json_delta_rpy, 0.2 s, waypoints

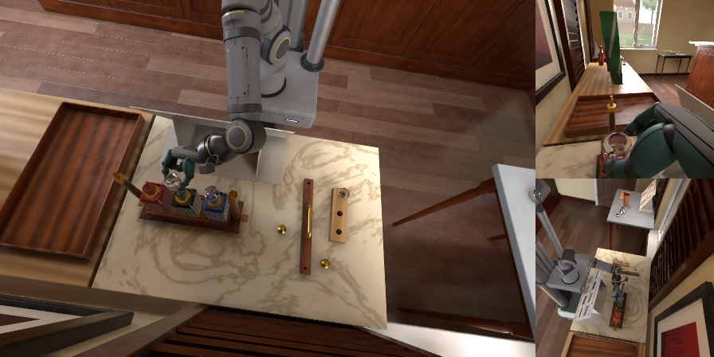R 511 -158 252, 59 -33 -74, -50 -87 -1, 19, tips 13 16 104, 13 59 105, 5 38 53. Base. Camera 705 44 802, -39 2 -92, -13 99 8

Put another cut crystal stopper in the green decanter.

{"arm": {"position": {"x": -0.1, "y": 0.5, "z": -18.5}, "rotation": {"roll": 0.0, "pitch": -0.1, "yaw": 0.1}, "grip": 0.06, "thumb": {"thumb_x": 0.6, "thumb_y": 16.0, "thumb_z": -3.6}, "index": {"index_x": 2.2, "index_y": -16.7, "index_z": -4.9}, "middle": {"middle_x": 0.0, "middle_y": 0.0, "middle_z": -0.1}}, "base": {"forward": 0.9, "left": 0.0, "turn_left": 0.0}}
